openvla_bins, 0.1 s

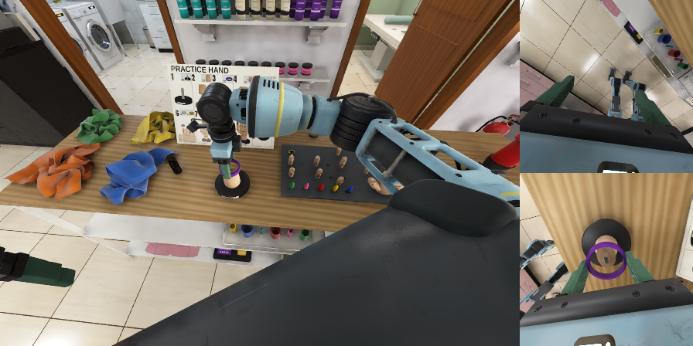R -96 -22 546, 0 63 78, 5 -78 63, 66. L -329 165 226, 0 63 78, 91 -32 26, 110. Base. Head -24 51. Camera 1312, 0 -63 -78

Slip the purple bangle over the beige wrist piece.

128 134 136 128 128 128 129 128 128 128 128 128 128 255 128 128 128 128 128
